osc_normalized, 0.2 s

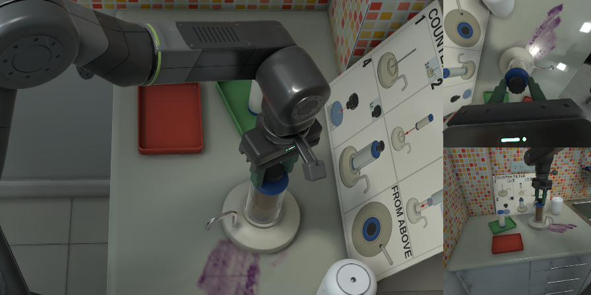R 574 -106 171, 0 0 -100, -100 1 0, 46. Camera 181 -508 1122, 31 43 -85, 86 -50 6

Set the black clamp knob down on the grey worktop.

[-0.001, 0.000, 0.002, -0.004, 0.001, -0.664, 0.16]
